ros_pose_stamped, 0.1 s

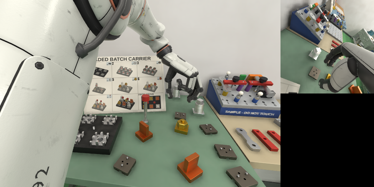R 682 -214 936, -2 1 -100, -15 -99 -1, 61, tips 21 25 177, 34 108 178, 9 107 178, -14 57 94, -30 55 85. Base. Camera 127 -115 1180, 91 13 -40, 14 -99 -1
pose: {position: {x: 0.6816, y: -0.2140, z: 0.9357}, orientation: {x: -0.997, y: 0.076, z: 0.009, w: 0.006}}
gripper: {position: 0.0611}
thumb: {thumb_x: 0.0210, thumb_y: 0.0254, thumb_z: 0.1768}
index: {index_x: 0.0339, index_y: 0.1081, index_z: 0.1784}
middle: {middle_x: 0.0088, middle_y: 0.1075, middle_z: 0.1778}
ring: {ring_x: -0.0138, ring_y: 0.0574, ring_z: 0.0936}
little: {little_x: -0.0305, little_y: 0.0554, little_z: 0.0848}
base: {forward: 0.0000, left: 0.0000, turn_left: 0.000}

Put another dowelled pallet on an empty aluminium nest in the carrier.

pose: {position: {x: 0.6876, y: -0.2271, z: 0.8897}, orientation: {x: -0.997, y: 0.077, z: 0.003, w: 0.001}}
gripper: {position: 0.0615}
thumb: {thumb_x: 0.0209, thumb_y: 0.0256, thumb_z: 0.1768}
index: {index_x: 0.0338, index_y: 0.1073, index_z: 0.1784}
middle: {middle_x: 0.0088, middle_y: 0.1072, middle_z: 0.1777}
ring: {ring_x: -0.0138, ring_y: 0.0575, ring_z: 0.0929}
little: {little_x: -0.0302, little_y: 0.0554, little_z: 0.0848}
base: {forward: 0.0002, left: 0.0000, turn_left: 0.000}
